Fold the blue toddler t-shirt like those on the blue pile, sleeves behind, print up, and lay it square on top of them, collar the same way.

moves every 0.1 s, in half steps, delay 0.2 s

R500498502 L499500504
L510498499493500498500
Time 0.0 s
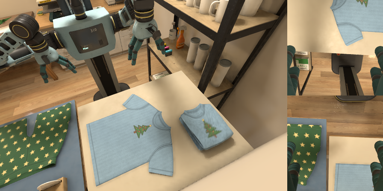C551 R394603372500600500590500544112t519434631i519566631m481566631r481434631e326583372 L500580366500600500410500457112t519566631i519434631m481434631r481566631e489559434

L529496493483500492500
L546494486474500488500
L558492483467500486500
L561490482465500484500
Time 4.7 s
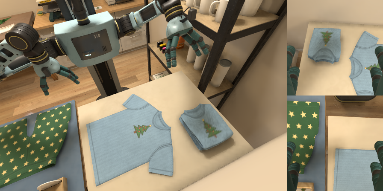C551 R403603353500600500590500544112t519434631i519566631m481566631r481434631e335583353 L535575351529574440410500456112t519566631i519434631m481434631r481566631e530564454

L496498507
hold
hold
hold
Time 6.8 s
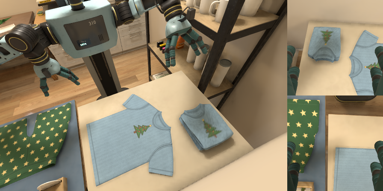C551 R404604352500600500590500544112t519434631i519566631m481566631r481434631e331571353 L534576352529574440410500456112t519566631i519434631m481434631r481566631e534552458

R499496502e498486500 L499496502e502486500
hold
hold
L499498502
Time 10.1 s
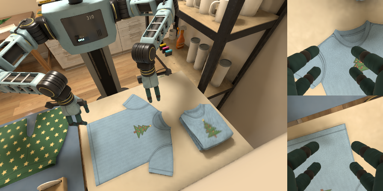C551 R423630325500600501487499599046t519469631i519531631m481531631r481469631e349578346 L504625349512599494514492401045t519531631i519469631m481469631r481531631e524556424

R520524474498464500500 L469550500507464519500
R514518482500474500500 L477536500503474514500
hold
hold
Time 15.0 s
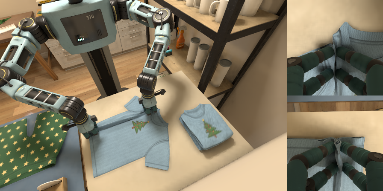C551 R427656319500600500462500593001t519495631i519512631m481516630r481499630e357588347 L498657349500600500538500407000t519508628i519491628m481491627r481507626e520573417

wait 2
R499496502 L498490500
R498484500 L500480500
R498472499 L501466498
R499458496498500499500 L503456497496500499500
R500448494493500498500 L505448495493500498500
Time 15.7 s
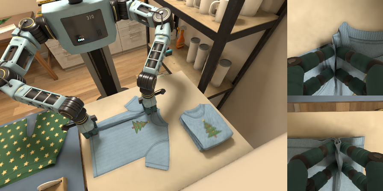C551 R427656319500600500462500593000t518495630i519511631m481515630r481499630e357588347 L498655349500600500538500407000t519508628i519491628m481491627r481507626e520572417

R503442489491500496500 L506442492491500496500
R506436484488500495500 L509436485488500495500
R507432480488500495500e497468495 L510434481488500495500
R508432475488500495500 L511432477488500495500
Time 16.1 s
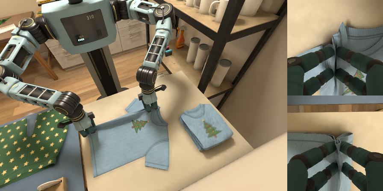C551 R428648318501600496462504592000t518495630i519511631m481515630r481499630e355585346 L499647347501600496538496408000t519508628i519491628m481491627r481507626e521568418

R510430473488500495500 L512432474488500495500
R511432470488500495500 L513432472488500495500
R511432470488500495500 L513432470488500495500
R513434470488500495500 L513434470488500495500
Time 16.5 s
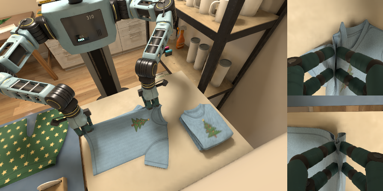C551 R429637313504599490462511592000t518495630i519511631m481515630r481499630e355580346 L501637343504599490538489408000t519508628i519491628m481491627r481507626e522564420

R511438472489500497500 L513436472488500495500
R512442474489500497500 L512442474491500496500e491478496
R511450477 L511450477493500498500e488478495
R508460482493500498500 L508460482
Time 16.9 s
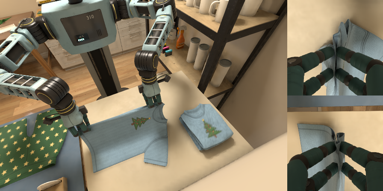C551 R431627308507598484463517591000t518495630i519511630m481515630r481499630e356576345 L503627338507598484537482409000t519508628i519491628m481491627r481507626e521560420

R505470486 L507470486496500499500
hold
R501490496 L501490498
hold
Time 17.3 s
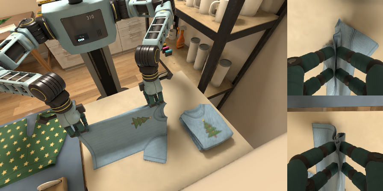C551 R432621305508598481463521590000t518495630i519511630m481515630r481499630e357573345 L505620335508598481537480409000t519508628i519491628m481491627r481507626e520557419

hold
R499498502
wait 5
R498506507498500499500 L498506507
R497516511496500499500 L495514512498500499500
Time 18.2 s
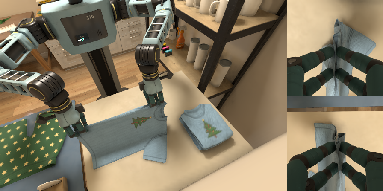C551 R433620305508598481463521590000t518495630i519511630m481515630r481499630e358573345 L505620334508598480537479410000t519508629i519491628m481491627r481507626e520556419

R492526518493500498500 L492526518493500498500
R489534523491500496500 L492534525490500494500
R488540532488500495500 L490542532488500495500
R483546539488500495500 L485546539488500495500
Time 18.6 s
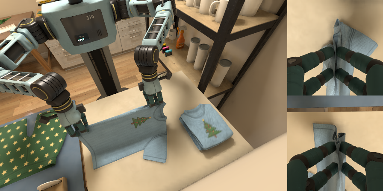C551 R432623306509597478463523590000t518495630i519511630m481515630r481499630e356574345 L504622336509597479537477410000t519508629i519491628m481492627r481507626e521556420

R481550546488500495500 L481550546488500495500t500476485
R478554551490500494500 L478554553489500497500
R477556555490500494500 L475554556489500497500
R475556556488500495500 L476556558489500497500
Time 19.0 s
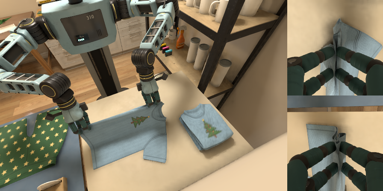C551 R430630312511595472464530588000t519495631i519511630m481515630r481499630e350577346 L502630341512595472536470412000t518508629i519492628m481492627r481507626e525558424

R475554556488500495500 L478554557488500495500
R477554555489500497500 L478554557488500495500
R477552555489500497500 L477552555489500497500
R478548553488500495500 L477550554489500497500
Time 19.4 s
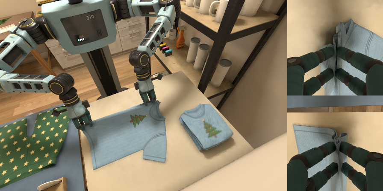C551 R426639320514593466465537586000t519495631i519511630m481515630r481499630e343581348 L499639350514593466536463414000t518508629i519492628m481492627r481507626e528560429

R478546553488500495500e476516512 L478546553489500497500r500471480e510518514
R478542553490500494500 L478542551488500495500e506514509
R482538550491500496500 L479538549491500496500e506516509
R481534546493500498500 L481534546493500498500m500529480
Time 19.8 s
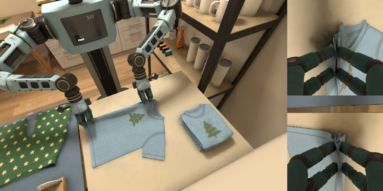C551 R423647328516590460466543583000t519495631i519511630m481515630r481499630e339584351 L495647358516590460535457417000t518508629i519492628m481492627r481507627e530563432

R482530542493500498500m500463475 L482528542493500498500
R483522539495500497500 L483524539493500498500
R485518537495500497500 L485518537493500498500
R488512532495500497500 L488512532
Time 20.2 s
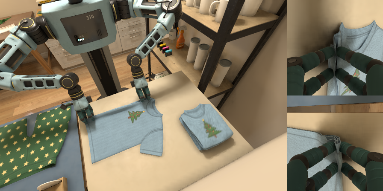C551 R420652335518588456467547582000t519495631i519511630m481515630r481499630e336587352 L492652365518588456534453419000t518508629i519492628m481492627r481507627e531566434

R490508525 L490508525
R490506519 L493506520498500499500
hold
hold
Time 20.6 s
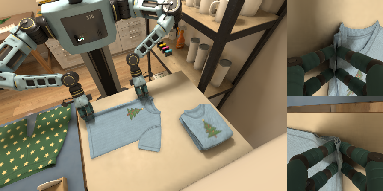C551 R418654340519587454468550580000t519495631i519511630m481515630r481499630e335588354 L490654369519587454533450420000t518508629i519492628m481492627r481507627e532568435

R499500504 L497500505
hold
hold
hold
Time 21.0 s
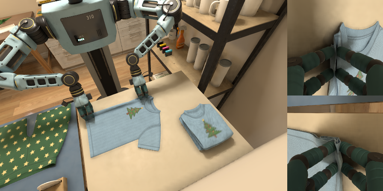C551 R418655341519587454467550580000t519495631i519511630m481515630r481499630e334589354 L490655370519586454533450420000t518508629i519492628m481492627r481507627e533569436

hold
hold
R499498502
hold
R499498502498500500500
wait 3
Rt500527481i500461471r500534469 Lt500476485i500533477m500528481
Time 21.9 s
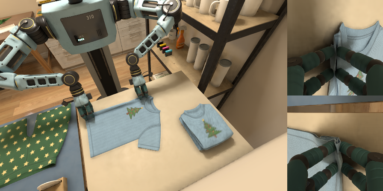C551 R418655341519587454467550580000t519495631i519511630m481515630r481499630e334589354 L490655370519587454533450420000t518508629i519492628m481492627r481507627e533569435

Rt500516489i500472482m500473485r500522482 Lt500485492i500522487m500518489r500482489
Rt500493499i500497497m500496498r500494498 Lt500506500i500498500m500496501r500504501
Rt500476500i500518500m500514501r500473501 Lt500521502i500479503m500479504r500522504
Rt500473501i500522501m500519502r500469501 Lt500524502i500475503m500476504r500526504
Rt500477501i500523502m500520502r500471501 Lt500520502i500477503m500478504
Rt500491500i500512501m500512501r500487500 Lt500508500i500489501m500490501r500511501
Rt500499500i500510501m500511501r500497500 Lt500501500i500491501m500491501r500503500
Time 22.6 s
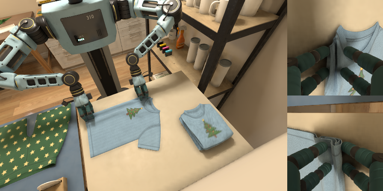C551 R418655341519586453467550580028t519476631i519521630m481521630r481481631e334589354 L490655370519586454533450420029t518524631i519479630m481478630r481521630e533569435

Ri500510501m500511501 Li500491501m500491501
R499504502i500511501m500512501 L500502502i500490501m500490501
Ri500512501 Li500489501m500489501
R497502505m500513501 L499500504m500488501
R496500507i500512502m500513502 L498498507i500489501
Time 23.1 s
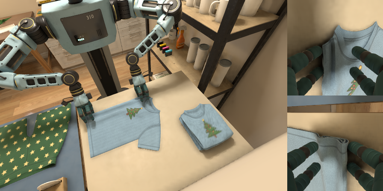C551 R418654340519586453467550580043t519468631i519527630m481527630r481469631e334589354 L490654370519586454533450420043t518532631i519473630m481473630r481531631e533569436

R495498512i500513502m500513502 L496496509i500489501m500488501
R495496514m500513502 L495494512i500490501
R493492514i500511501 L495492514i500491501m500491501
R494488516 L494488516i500493501
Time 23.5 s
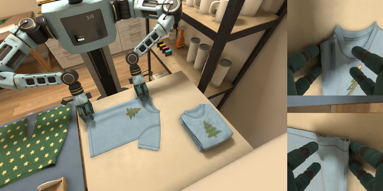C551 R417653341519586453467550580046t519468631i519531631m481531631r481469631e334588354 L490653371519586454533450420047t518532631i519468631m481468631r481531631e533568436

R494482516502500501500 L494480516502500501500i500495501m500495501
R494472516504498501500i500504500m500505500 L494470516504500501500i500498501m500498501
R493462514507500502500i500495500m500497500 L493460514507502502500i500505500m500505500e503472512
R497452511509500504500i500492499m500492499 L495452512509502504500i500507499m500507499e498466509
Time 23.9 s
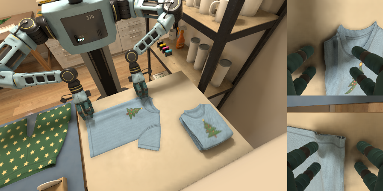C551 R417651344519587454467550580055t519468631i519540632m481540632r481469631e333588354 L489651373519587454533450420054t518532631i519461632m481461632r481531631e533568437

R499446502512500505500i500492499m500491499 L499446502512500505500i500507499m500507499
R503446495514500507500 L503446495514500507500
R502458493 L502458493
L501476496507500502500
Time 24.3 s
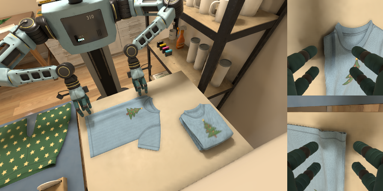C551 R416644345517589459466545583049t519468631i519533631m481534631r481469631e332585354 L488644375517589459534455417049t518532631i519467631m481467631r481531631e534563439

Ri500499500
hold
hold
hold
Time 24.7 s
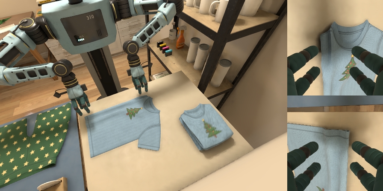C551 R416640344515591462465541584047t519468631i519532631m481532631r481469631e333583353 L489640374515591462535459416047t518532631i519468631m481468631r481531631e534560440

R508484483509500504500e512484491 L506484482509500504500
R520470464518500508500 L513470462518500508500
R529462443525500510500 L523460438525500510500
R535462427528500511500 L530462424528500511500
R536468416530500511500 L534468415528500513500
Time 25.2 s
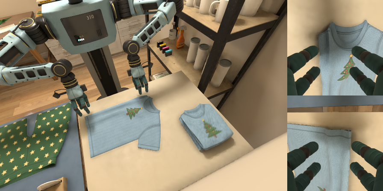C551 R417638342514593465465537586047t519468631i519532631m481532631r481469631e334581352 L489638372514593466535463414047t518532631i519468631m481468631r481531631e533559439

R539474411530500511500 L535476411526500514500
R539484410527500510500 L534484409526500512500
R539490410525500508500 L534490409523500511500
R537496412520500507500 L535496411521500509500
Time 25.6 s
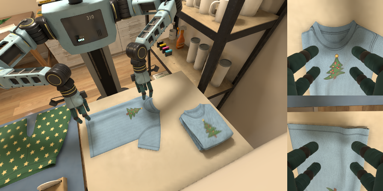C551 R423633329507598481463520591047t519468631i519531631m481532631r481469631e343579348 L495633359508598482537480409047t518532631i519468631m481468631r481531631e529557431

R534498417518500506500 L534498415517500508500
R529500429514500505500 L529502427514500507500
R524502440510500506500 L524502440510500506500
R515502461 L515502463507500502500
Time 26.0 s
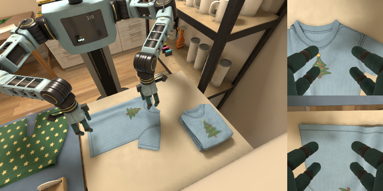C551 R429632315502600495462506592047t519468631i519531631m481532631r481469631e356578345 L500632344502600495538494408047t518532631i519468631m481468631r481531631e521561419

hold
hold
R500498500
R500498502500500500500
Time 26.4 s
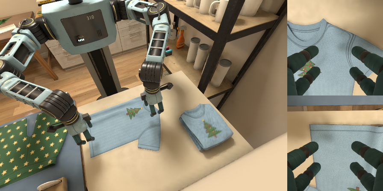C551 R432633307500600500462500592047t519468631i519531631m481532631r481469631e365578345 L503633336499600500538501407047t518532631i519468631m481468631r481531631e514564412

hold
hold
hold
hold
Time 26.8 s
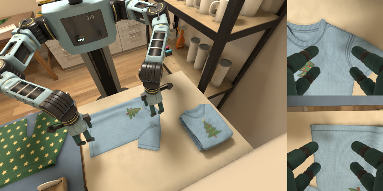C551 R432633307500600500462500592047t519468631i519531631m481532631r481469631e365578345 L503633336500600500538500407047t518532631i519468631m481468631r481531631e514565412

R497500505 L499498504 B501500500
R496500509 L498498509 B503500500
R493500512 L495500514 B505500500
R492500517 L492500517 B507500500
R489498521 L489500521 B509500500
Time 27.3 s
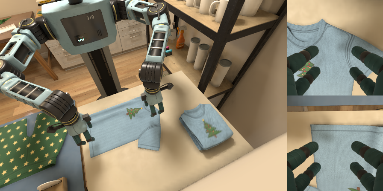C551 R432633307500600500462500592047t519468631i519531631m481532631r481469631e365578344 L504633336500600500538500407047t518532631i519468631m481468631r481531631e514564411

R488498526 L488498526e514490515 B511500500
R485498531 L485498531e515484517 B512500500
R484498533 L484498533e515484519 B514500500
R483500537 L483498537e518490520 B515500500
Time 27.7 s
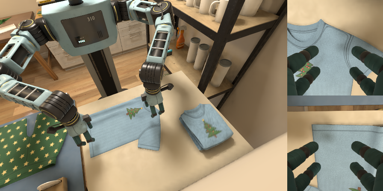C551 R432633306500600500462500592047t519468631i519531631m481532631r481469631e364578341 L504633335500600500538500407047t518532631i519468631m481468631r481531631e518563410

R481500538 L481500538e518492520 B515500500
R481500540 L481500540 B515500500
R479498540 L480498542 B516500500
R481498540 L482498542 B516500500
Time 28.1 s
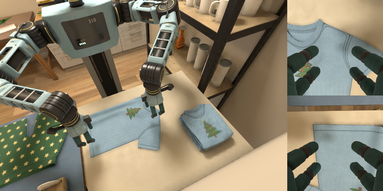C551 R433633306500600500462500592047t519468631i519531631m481532631r481469631e362578336 L504633335500600500538500407047t518532631i519468631m481468631r481531631e524561408

R481500538 L483498539 B515500500
R481500538 L483500537 B514500500
R483498537 L483498537 B513500500
R484498535 L484498535 B512500500
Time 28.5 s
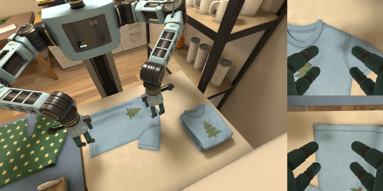C551 R433633306500600500462500592047t519468631i519531631m481532631r481469631e360579330 L504633335500600500538500407047t518532631i519468631m481468631r481531631e530559405

R487498530 L485498531 B510500500
R488498526 L488500526 B509500500
R489498521 L489500521 B507500500
R492498517 L492498517 B505500500
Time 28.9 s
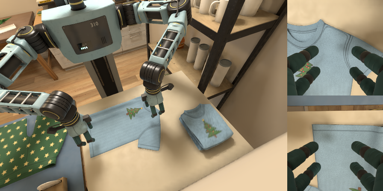C551 R433633306500600500462500592047t519468631i519531631m481532631r481469631e358579326 L504633336500600500538500407047t518532631i519468631m481468631r481531631e534559404

L495498512
hold
hold
hold
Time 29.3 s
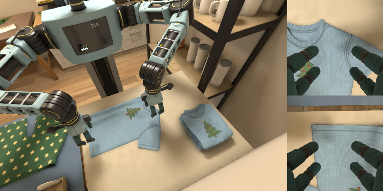C551 R432633307500600500462500592047t519468631i519531631m481532631r481469631e358579325 L504633336500600500538500407047t518532631i519468631m481468631r481531631e536558403

R499500502
hold
hold
hold
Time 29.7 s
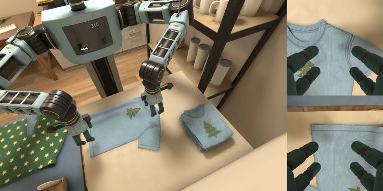C551 R432633307500600500462500592047t519468631i519531631m481532631r481469631e358579325 L503633336500600500538500407047t518532631i519468631m481468631r481531631e536558403

R499528502 L499528504
R498556500 L499558504
R498582500 L501584504
R500590500 L500592502
R499588502 L500588502
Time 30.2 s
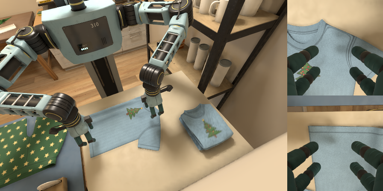C551 R432638307500600500462500593047t519468631i519531631m481532631r481469631e357580325 L503638337500600500538500407047t518532631i519468631m481468631r481531631e536560402

R499578504 L499578502
R499560504 L499560504
R499544502 L499544504
R499530502 L499530502
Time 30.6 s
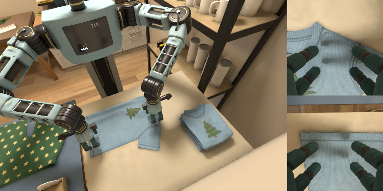C551 R432652307500600501462499592047t519468631i519531631m481532631r481469631e358586326 L503652337500600501538501407047t518532631i519468631m481468631r481531631e535566400

R499520502 L500520502
hold
hold
L500504502
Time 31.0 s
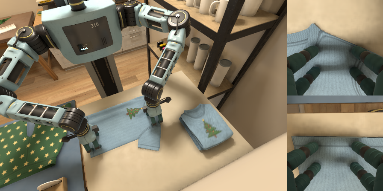C551 R432656307500600500462500592047t519468631i519531631m481532631r481469631e359588326 L503657337500600500538500407047t518532631i519468631m481468631r481531631e535569399

Lm500501500
Rt500501501r500500501 Li500501500
hold
Rt500505500i500495500m500495500r500505500 Lt500495500i500505500m500505500r500496500
R499504502 L499504504
R497506505t500506500r500505500 L498504507t500495500
R496504507t500505500i500495500m500495500r500505500 L498504507t500495500i500505500m500505500r500496500
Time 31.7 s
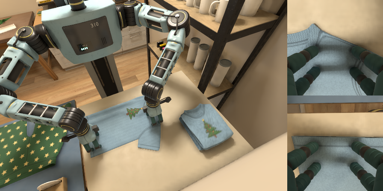C551 R432656307500600500462500592046t519469631i519531631m481531631r481469631e359588326 L503657337500600500538500407046t518531631i519469631m481469631r481531631e535570399

R496504509t500505500r500505500 L496504509t500495500m500505500r500496500
R496504509t500505500i500496500m500495500r500505500 L496504509t500495500i500504500m500505500r500496500
R496504509t500505500i500496500m500495500r500505500 L496504509t500495500i500504500m500505500r500496500
R497504511t500505500i500496500r500505500 L496504509t500495500i500504500m500505500r500496500
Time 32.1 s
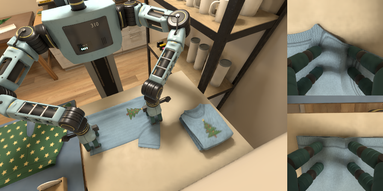C551 R432656308500600500462500592035t519475631i519526631m481526631r481474631e358588326 L503657338500600500538500407035t518525631i519473631m481473631r481527631e535569399

R495506512t500505500i500496500m500496500r500505500 L497504511t500495500i500504500r500496500
R495506512t500505500i500496500m500496500r500505500 L497504511t500495500i500499500m500504500r500501500
R495504512t500505500i500496500m500496500r500505500 L497504511t500495500m500504500
R495504512t500505500i500496500m500496500r500505500 L497504511t500495500m500504500
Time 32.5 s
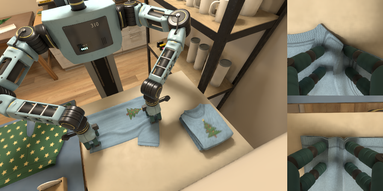C551 R431656309500600500462500592025t519480631i519521631m481522631r481479631e358588326 L502657339500600500538500407025t518519631i519478631m481478631r481523631e535569400

Rt500505500i500502500m500496500r500505500 L497504511t500495500m500504501
R496506509t500505500m500496500r500505500 L497504511t500495500i500498501m500504501
R495506512t500505500 L497504511t500495500m500504501
R495504512t500505500m500502500r500499500 L497504511t500495500m500504500
